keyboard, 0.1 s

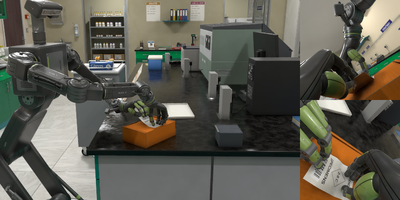R 25 508 1526, 1 100 2, 72 -2 70, 17, tips 15 30 124, 21 62 125, 4 62 125, -13 63 121, -27 66 109. L -39 488 1578, 65 50 -57, -32 86 39, 0, tips 14 -41 123, 21 -53 125, 4 -52 124, -12 -48 121, -28 -51 109. Base. Camera 600, 0 25 97, 100 1 0

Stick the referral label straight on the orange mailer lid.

R> x17 thumb 0 4 -1 index 0 -2 -1
